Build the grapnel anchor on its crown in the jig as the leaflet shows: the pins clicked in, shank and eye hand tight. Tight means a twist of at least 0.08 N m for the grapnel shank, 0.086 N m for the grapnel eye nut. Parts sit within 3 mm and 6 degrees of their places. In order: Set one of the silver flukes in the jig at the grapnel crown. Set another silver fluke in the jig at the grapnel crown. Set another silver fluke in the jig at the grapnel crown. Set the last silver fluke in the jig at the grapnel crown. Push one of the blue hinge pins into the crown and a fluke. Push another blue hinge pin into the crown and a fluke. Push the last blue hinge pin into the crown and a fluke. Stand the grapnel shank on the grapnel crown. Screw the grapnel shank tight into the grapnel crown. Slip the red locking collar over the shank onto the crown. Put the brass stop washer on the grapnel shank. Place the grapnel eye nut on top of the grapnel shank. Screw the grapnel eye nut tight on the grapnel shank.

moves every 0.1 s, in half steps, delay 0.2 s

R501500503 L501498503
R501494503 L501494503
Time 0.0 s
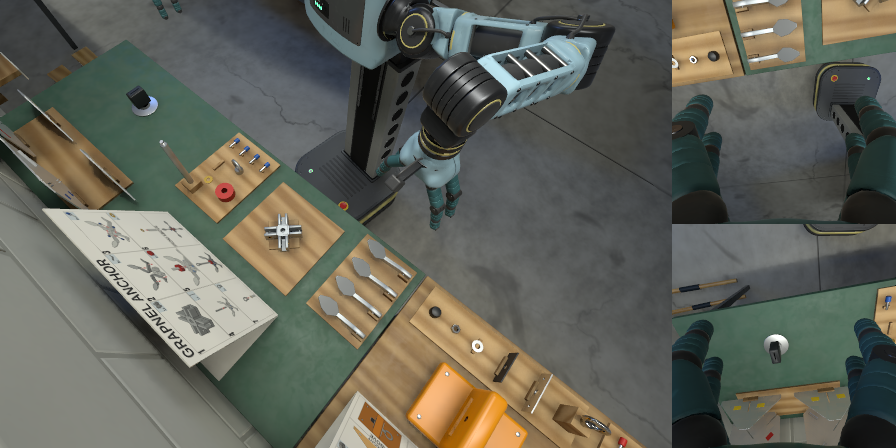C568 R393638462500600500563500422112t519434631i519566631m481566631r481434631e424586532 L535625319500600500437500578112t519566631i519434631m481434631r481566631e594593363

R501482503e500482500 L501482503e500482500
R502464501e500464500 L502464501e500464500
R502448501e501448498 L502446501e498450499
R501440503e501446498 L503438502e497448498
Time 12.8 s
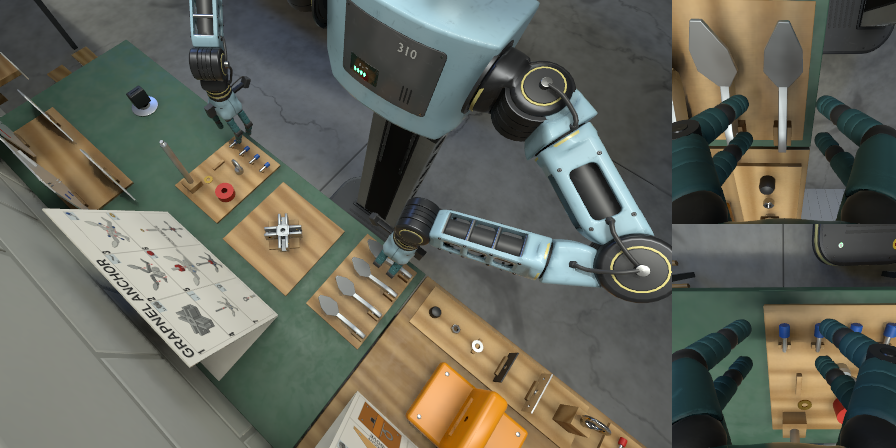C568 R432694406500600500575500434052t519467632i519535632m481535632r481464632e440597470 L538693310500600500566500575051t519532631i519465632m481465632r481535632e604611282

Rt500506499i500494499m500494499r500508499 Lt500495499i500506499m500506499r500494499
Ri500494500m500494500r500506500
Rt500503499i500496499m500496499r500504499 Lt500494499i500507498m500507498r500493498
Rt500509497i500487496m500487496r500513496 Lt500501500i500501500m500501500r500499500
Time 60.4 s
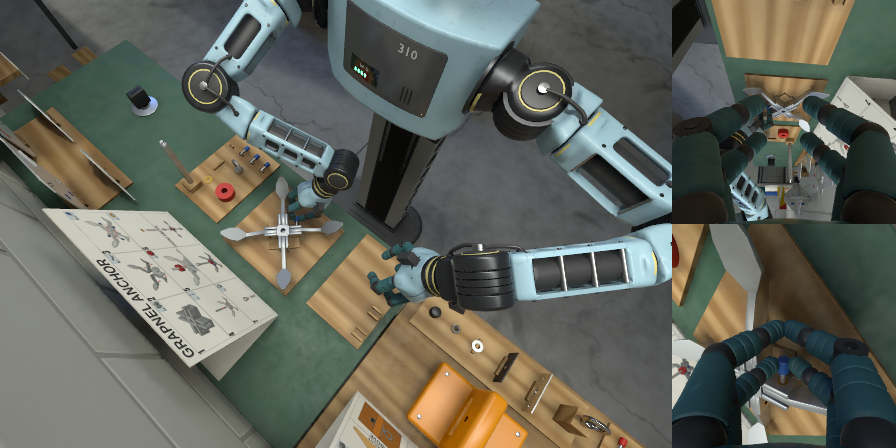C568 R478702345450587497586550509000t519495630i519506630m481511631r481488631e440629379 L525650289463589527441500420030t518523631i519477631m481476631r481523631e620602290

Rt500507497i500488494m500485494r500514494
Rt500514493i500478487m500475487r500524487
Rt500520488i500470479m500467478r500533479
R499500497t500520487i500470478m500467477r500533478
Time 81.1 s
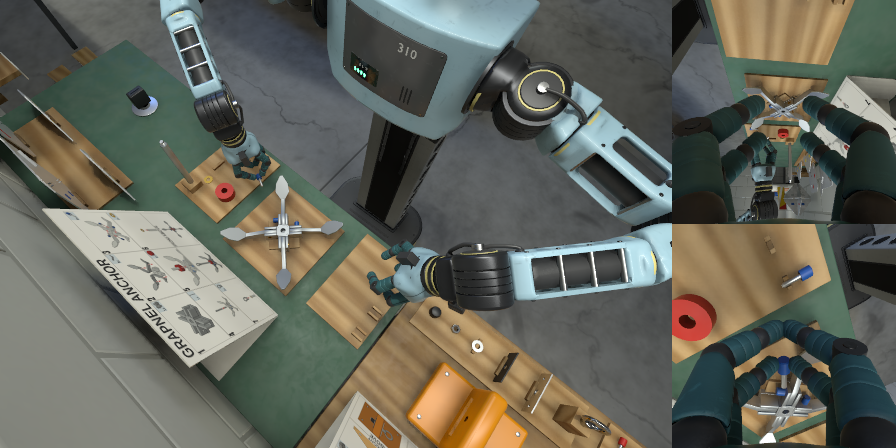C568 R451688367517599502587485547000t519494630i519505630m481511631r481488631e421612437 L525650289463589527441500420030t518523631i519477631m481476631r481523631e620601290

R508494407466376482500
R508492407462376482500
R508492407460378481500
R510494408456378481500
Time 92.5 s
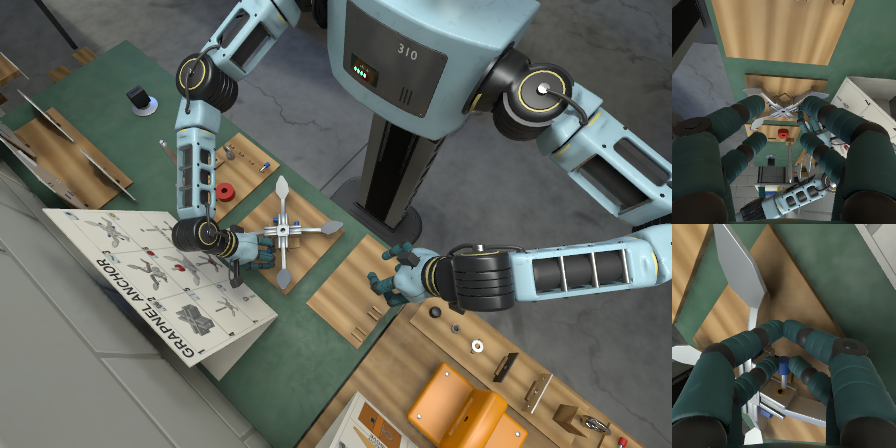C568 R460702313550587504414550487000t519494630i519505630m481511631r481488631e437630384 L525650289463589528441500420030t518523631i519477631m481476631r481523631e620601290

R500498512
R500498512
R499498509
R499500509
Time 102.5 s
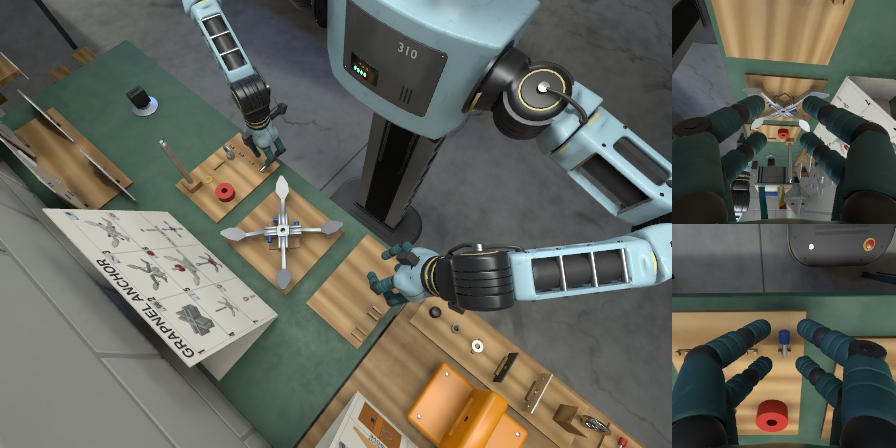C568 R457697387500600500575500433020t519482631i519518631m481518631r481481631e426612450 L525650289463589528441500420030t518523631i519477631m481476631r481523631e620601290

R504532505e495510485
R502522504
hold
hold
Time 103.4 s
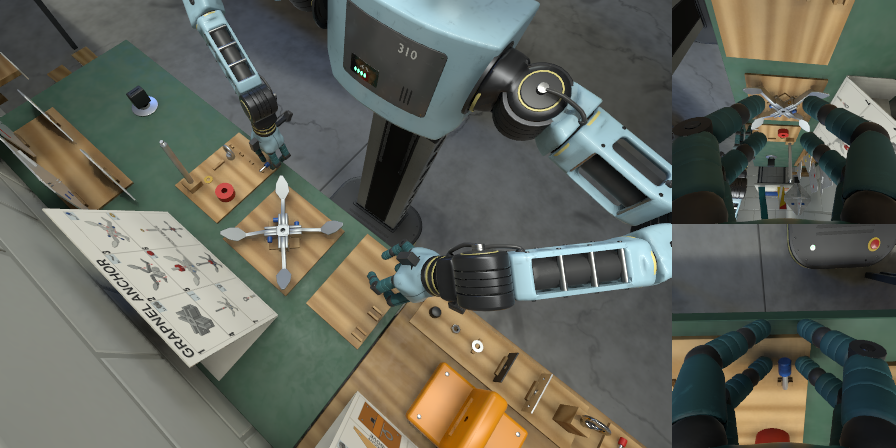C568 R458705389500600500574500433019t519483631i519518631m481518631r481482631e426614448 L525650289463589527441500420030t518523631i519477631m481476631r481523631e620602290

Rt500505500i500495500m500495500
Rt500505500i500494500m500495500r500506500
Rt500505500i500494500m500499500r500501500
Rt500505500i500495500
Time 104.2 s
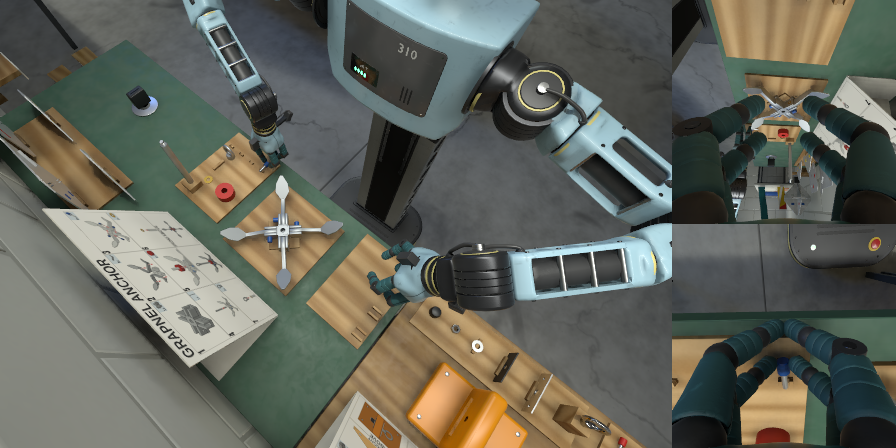C568 R458705389499600500574500433000t519493631i519507631m481511631r481486631e426614448 L525650289463589527441500420030t518523631i519477631m481476631r481523631e620602290

Rt500506497i500490495
Ri500490495
R500498500
R500490500
R498476499
R488454488
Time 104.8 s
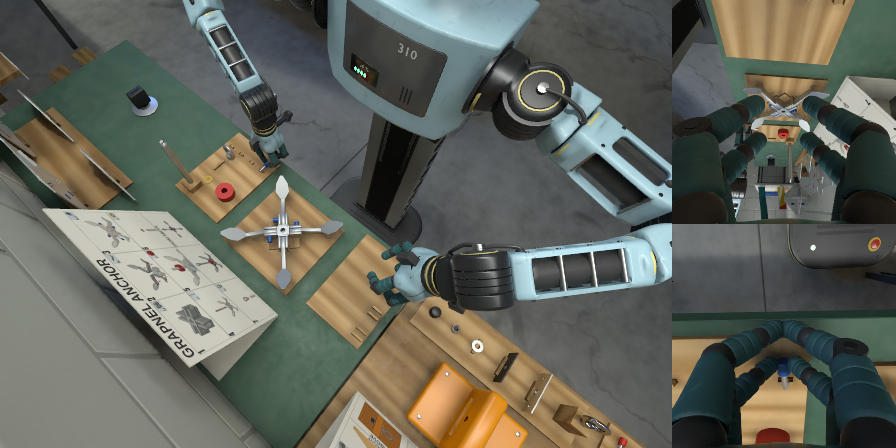C568 R458705389499600500574500433000t519494630i519506630m481511631r481487631e426614448 L525650289463589527441500420030t518523631i519477631m481476631r481523631e620602290

R478436473500496500500
R479430460503478499500
R490434454505454499500
R513454459508422498500
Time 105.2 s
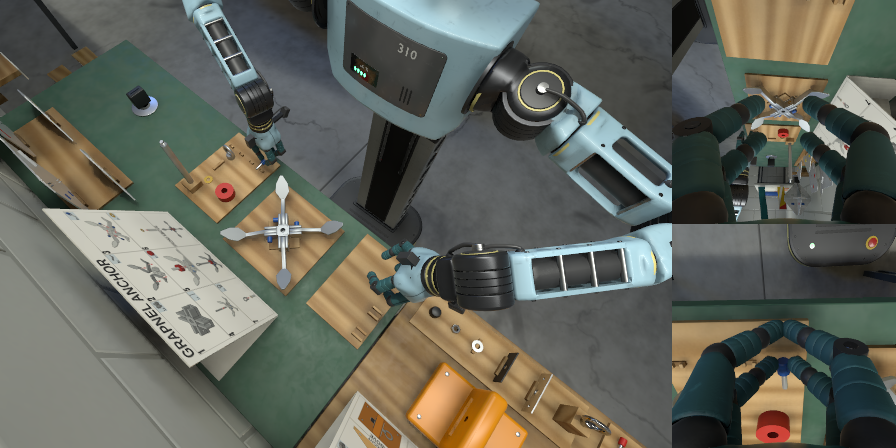C568 R456698387500600500574500433000t519494630i519506630m481511631r481487631e426612449 L525650289463589527441500420030t518523631i519477631m481476631r481523631e620602290

R534474466511396497500
R543488467510380494500
R541492462511374493500e481518410
R535494453511374490500e484512405
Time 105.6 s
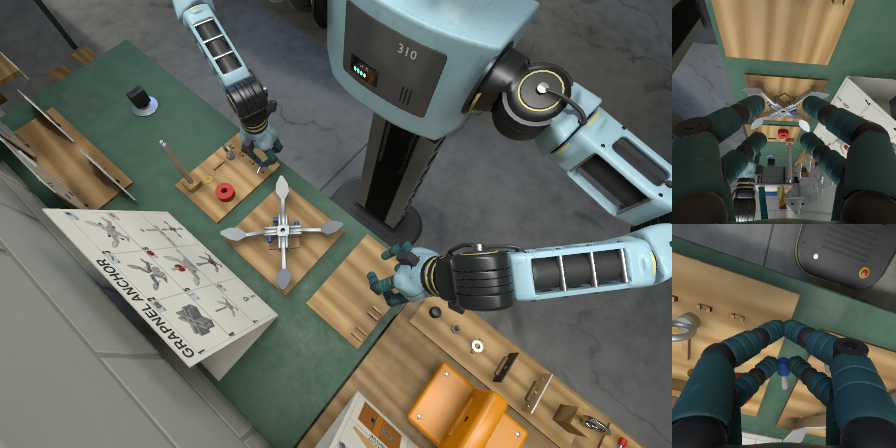C568 R457689379500600504595501469000t519494630i519506630m481511631r481487631e423613442 L525650289463589527441500420030t518523631i519477631m481476631r481523631e620602290

R530496448512372488500e490508399
R529496447513372486500e497508398
R529496447512372484500e501502403
R529494447512374479500e506498406
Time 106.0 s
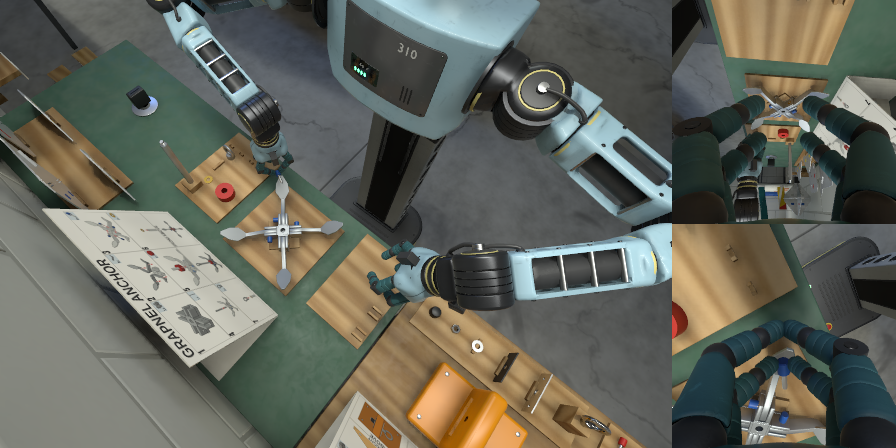C568 R464688371500599511589495545000t519494630i519506630m481511631r481487631e420616425 L525650289463589527441500420030t518523631i519477631m481476631r481523631e620601290

R529494447513374478500
R527494446512376475500
R527494446512376472500
R526496448511376469500
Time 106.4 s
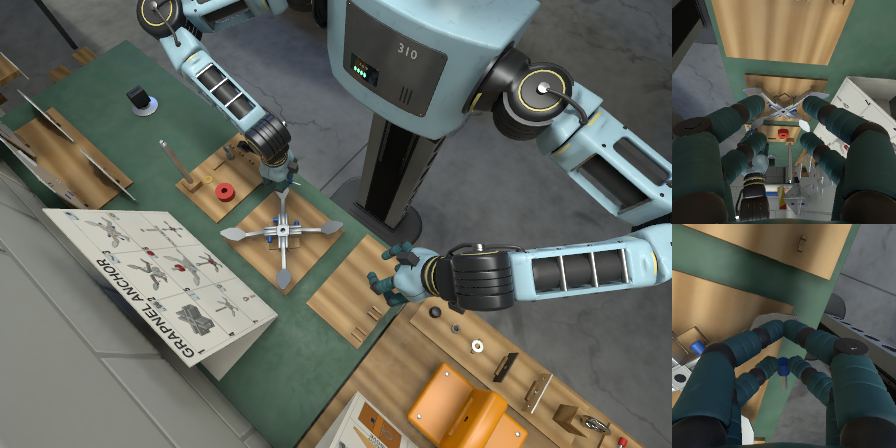C568 R469688362499598520529481594000t519494630i519506630m481511631r481487631e421616407 L525650289463589527441500420030t518523631i519477631m481476631r481523631e620601290

R528496449512376468500
R529496447511376465500
R529494447512376463500
R529494447512378460500
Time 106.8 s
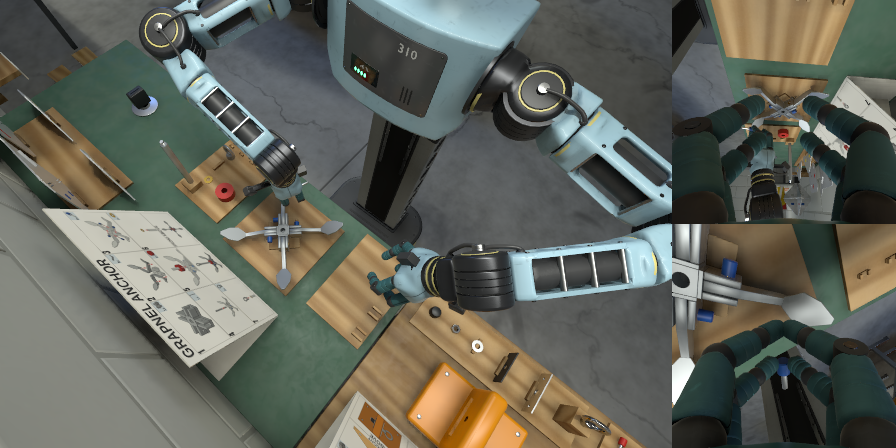C568 R474687352498596527452475584000t519494630i519506630m481511631r481487631e426616393 L525650289463589527441500420030t518523631i519477631m481476631r481523631e620601290

R526494448513378459500
R526494448512380456500
R526496448513380454500
R528496449512382452500
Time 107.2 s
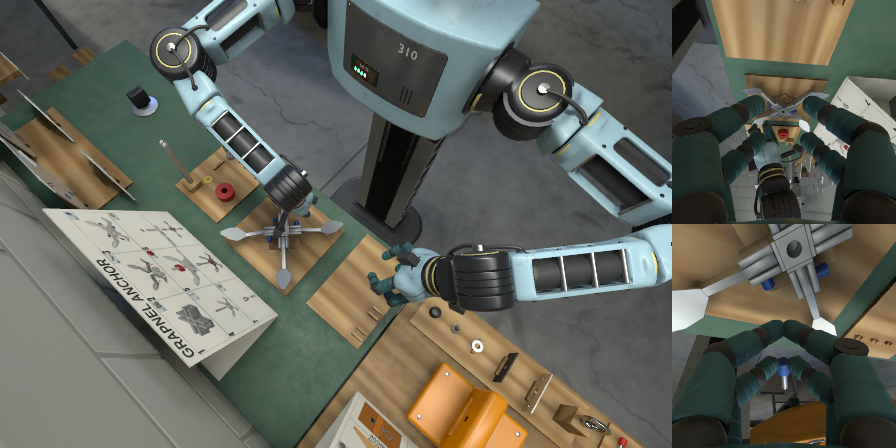C568 R479686342498594535404489525000t519494630i519506630m481511631r481487631e433616380 L525650289463589527441500420030t518523631i519477631m481476631r481523631e620601290

R528496449513382450500
R528496449513384447500
R528496449514384445500
R527500451514390445500
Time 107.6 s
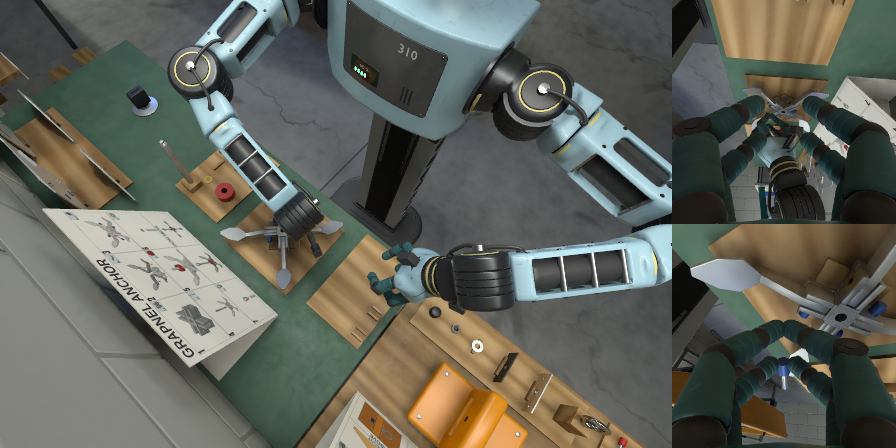C568 R484685332497591541413518454000t519494630i519506630m481511631r481487631e442617370 L525650289463589527441500420030t518523631i519477631m481476631r481523631e620601290

R522506455513398447500
R517524463510416455500
R510542476507436465500
R503564490503460479500
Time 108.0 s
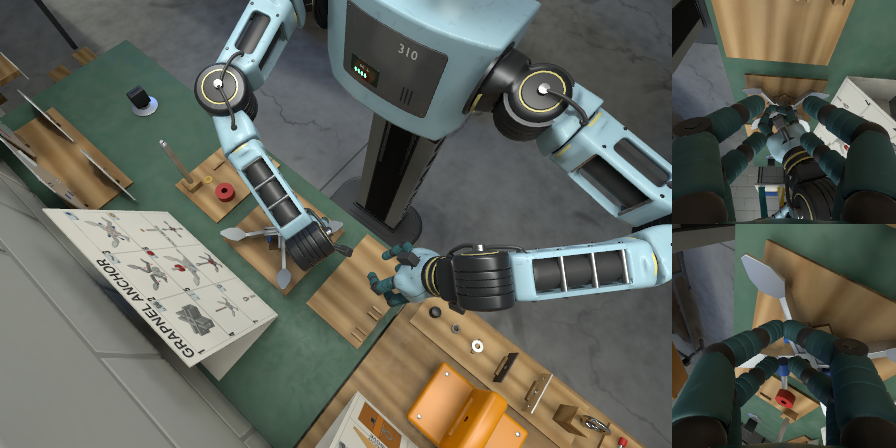C568 R488685323497588548472545416000t519494630i519506630m481511631r481487631e455618362 L525650289463589527441500420030t518523631i519477631m481476631r481523631e620601290

R494574503
R489568515
R487552518
R491530516
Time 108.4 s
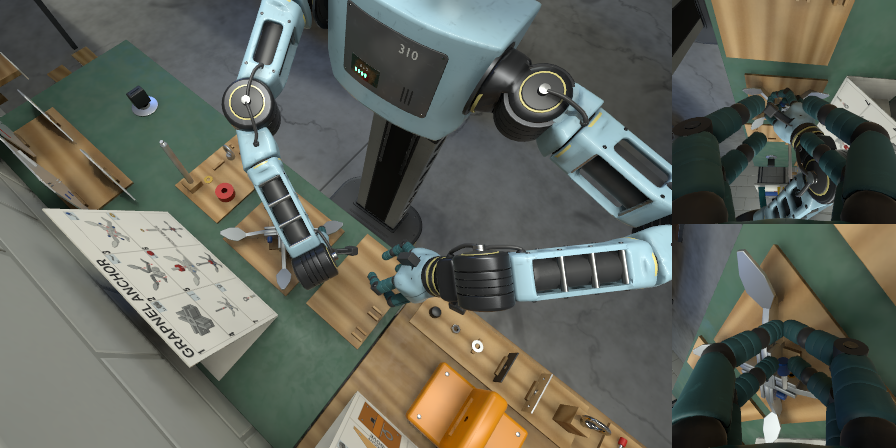C568 R489695320497586551506551414000t519494630i519506630m481511631r481487631e464623359 L525650289463589527441500420030t518523631i519477631m481476631r481523631e620601290

hold
hold
hold
R499498502499502502500
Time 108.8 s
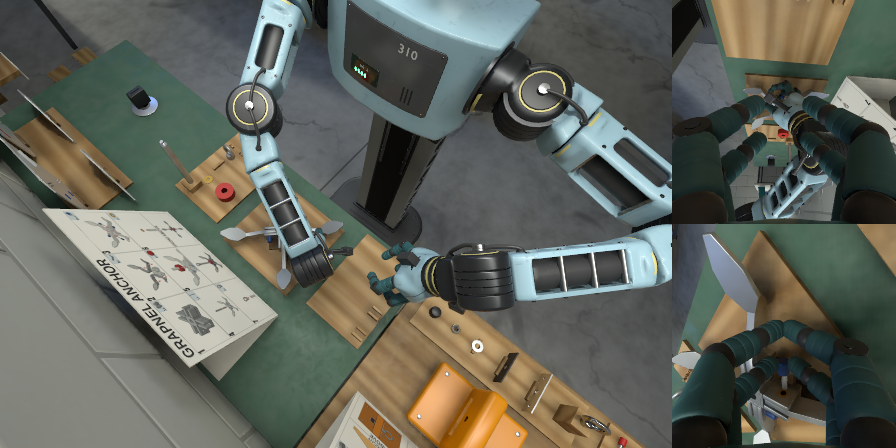C568 R488702322496586550506551414000t519494630i519506630m481511631r481487631e464626361 L525650289463589528441500420030t518523631i519477631m481476631r481523631e620601290

R496498502499504502500
hold
R494498503499502502500
R494498503
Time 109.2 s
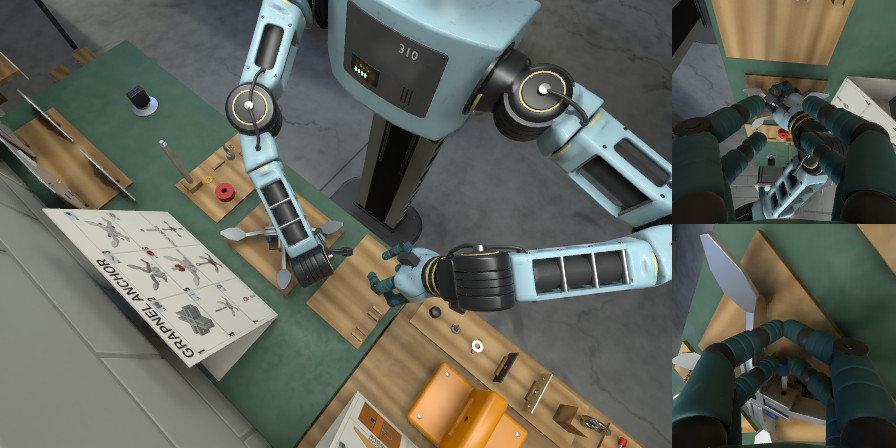C568 R488702322496586550504550414000t519494630i519506630m481511631r481487631e464626361 L525650289463589528441500420030t518523631i519477631m481476631r481523631e620601290

R492498502
R492498502
R492498502
hold
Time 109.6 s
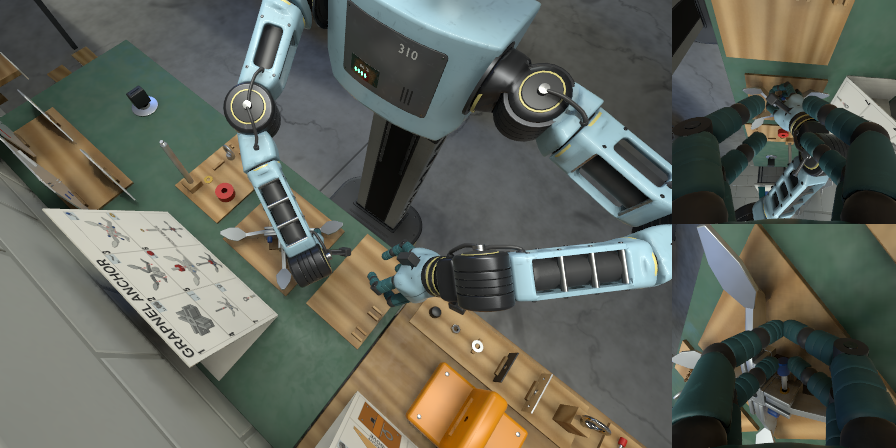C568 R486702322496587550504550413000t519494630i519506630m481511631r481487631e463625361 L525650289463589528441500420030t518523631i519477631m481476631r481523631e620601290

hold
hold
R496500502
R492500502
R489500503
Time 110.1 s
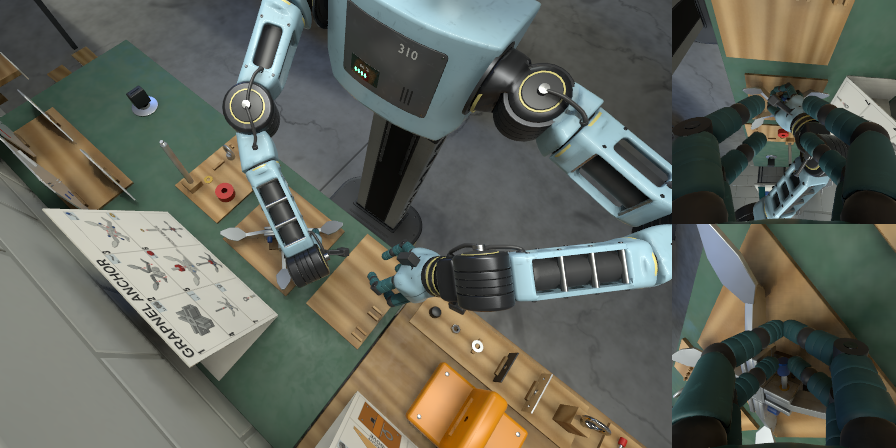C568 R486702322496587550504550413000t519494630i519506630m481511631r481487631e463625361 L525650289463589528441500420030t518523631i519477631m481476631r481523631e620601290

R489498503
R492498502
hold
hold
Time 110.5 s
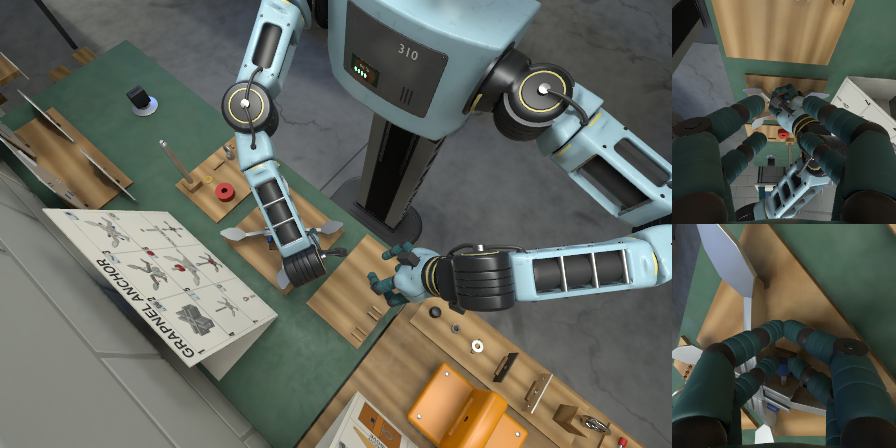C568 R484702322496587550504550413000t519494630i519506630m481511631r481487631e462625361 L525650289463589528441500420030t518523631i519477631m481476631r481523631e620601290

hold
Rt500512494i500482490m500478489r500523489
Rt500519489i500472481m500468480r500533480
R494500503t500520488i500470479m500466478r500535478
R491500504
R487500502t500519488i500470479
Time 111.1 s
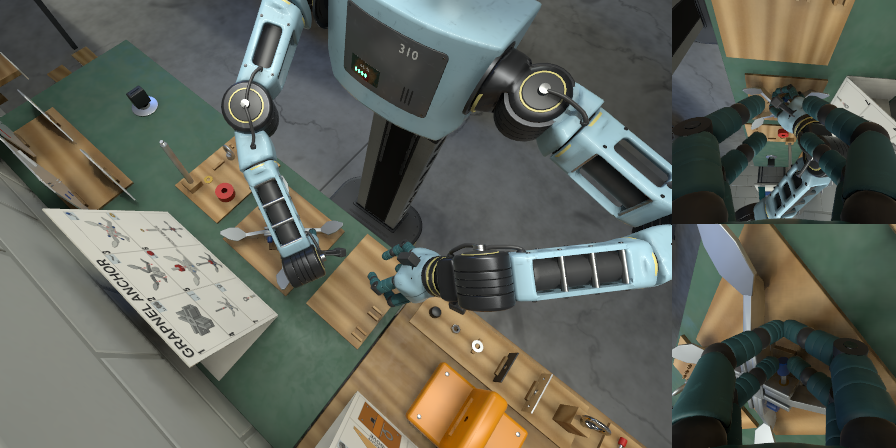C568 R484702322496587550504550413000t519495630i519505630m481510631r481488631e462625361 L525650289463589528441500420030t518523631i519477631m481476631r481523631e620602290

R487500502
R486500504i500470478
R486500504
R485500503
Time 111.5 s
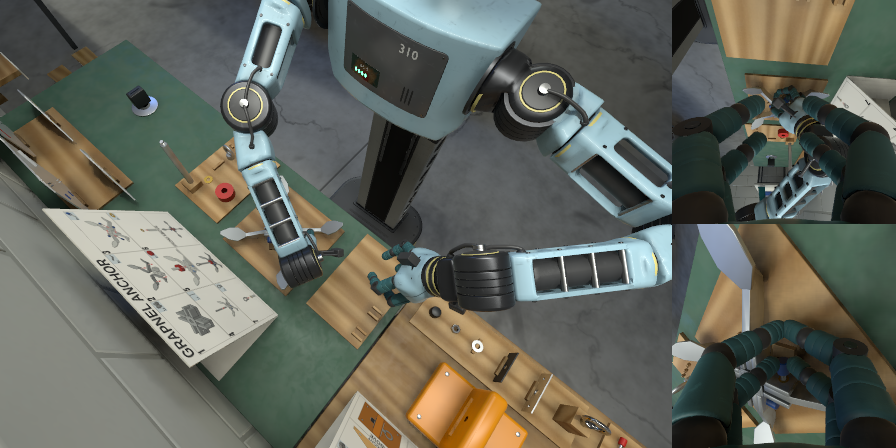C568 R482702321496587550504550413000t519495629i519505630m481510631r481489631e462625361 L525650289463589528441500420030t518523631i519477631m481476631r481523631e620602290

R482500503r500534478
R482500503
hold
hold
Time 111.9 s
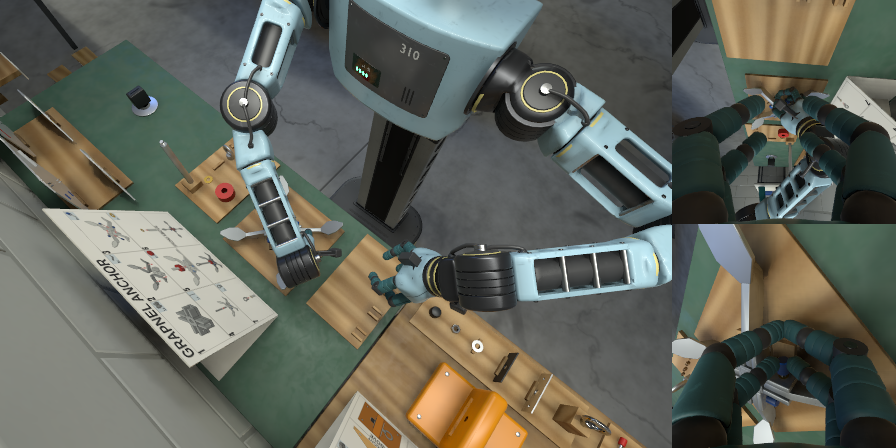C568 R481702321496587550504550413000t519495629i519505630m481510631r481489631e461625361 L525650289463589528441500420030t518523631i519477631m481476631r481523631e620602290

hold
Ri500471479m500467478r500533478
R496500502t500511493i500480487m500476486r500525486
R498500503t500495499i500500497m500496496r500506496
R501500503t500484502i500515501m500510500r500491500
R515498502t500484502i500517502m500512500r500489500
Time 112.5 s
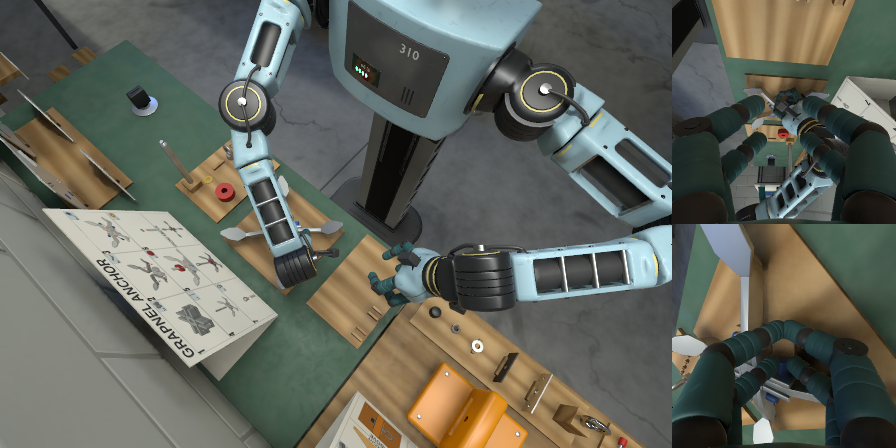C568 R480702321496587550504550413000t519494629i519505630m481510631r481488631e461625362 L525650289463589528441500420030t518523631i519477631m481476631r481523631e620602290

R531490499m500513501r500488501
R539460486499502502500m500507501r500494501
R529426475496504502500m500502500r500498500
R506398482488514505500r500501500
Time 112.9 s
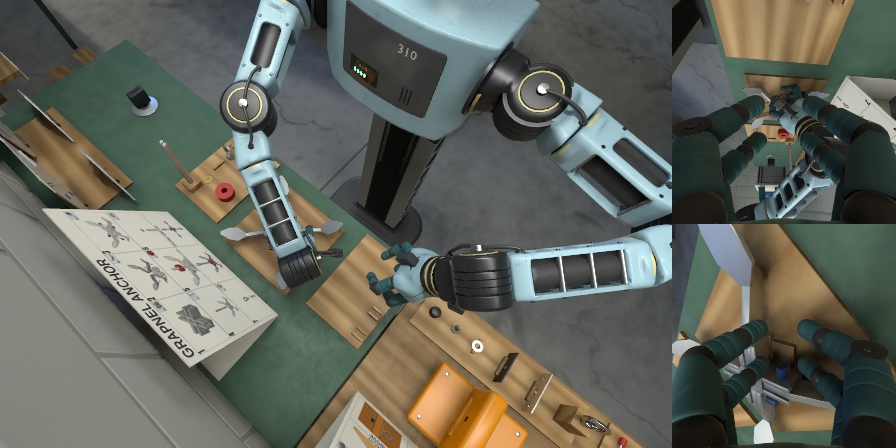C568 R483701321496587550503550413025t519478631i519520631m481522631r481478631e462625361 L525650289463589528441500420030t518523631i519477631m481476631r481523631e620602290

R476388502481524509500m500499500
R438398531474532513500
R407412552474536513500
R388424564475538511500
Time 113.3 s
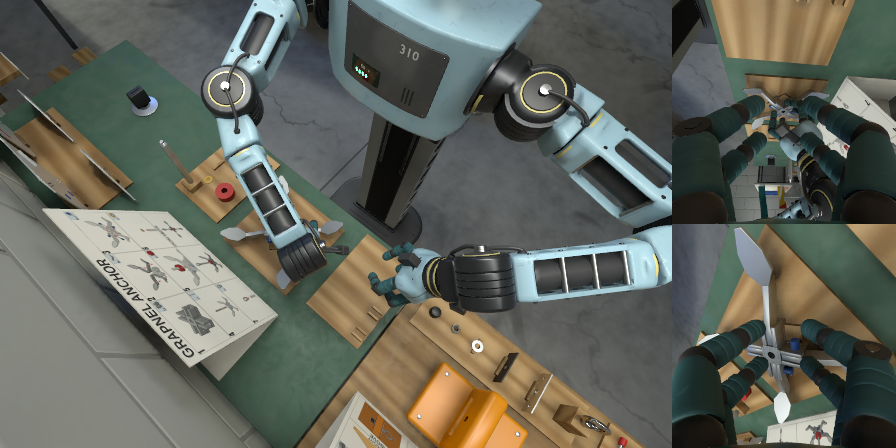C568 R483684318496590543493542410028t519478631i519521631m481522631r481478631e456617361 L525650289463588528441500420030t518523631i519477631m481476631r481523631e620601290

R383428568476538509500
R383430568474538508500
R383430568475538506500
R382430567475540506500
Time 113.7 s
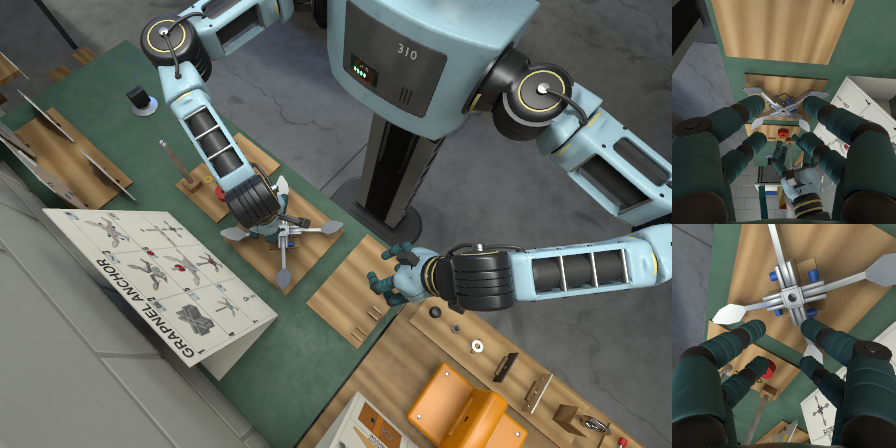C568 R464671328498596527470525408028t519478631i519522631m481522631r481478631e433608378 L525650289463589528441500420030t518523631i519477631m481476631r481523631e620601290

R381430569476540505500
R381436572477536503500
R382444575480532502500
R383458580484528500500
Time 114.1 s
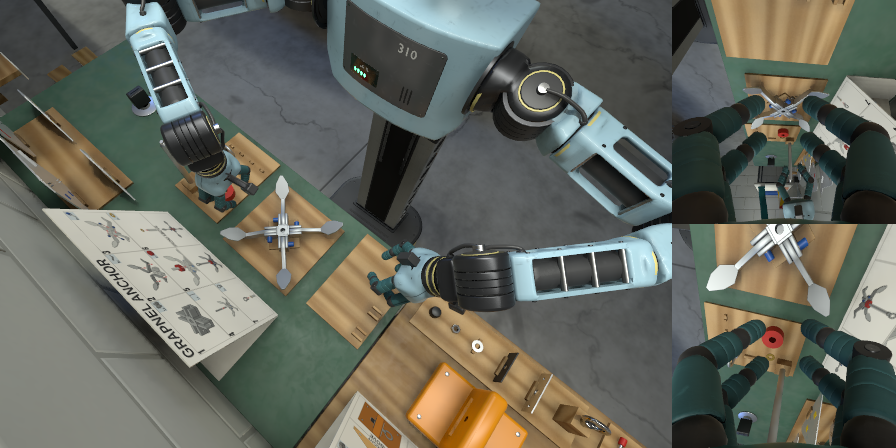C568 R443658339499599511448509415028t519478631i519522631m481522631r481478631e420601403 L525650289463589528441500420030t518523631i519477631m481476631r481523631e620601290

R386468584488522500500
R390486589
R398498586497506501500
R418504573
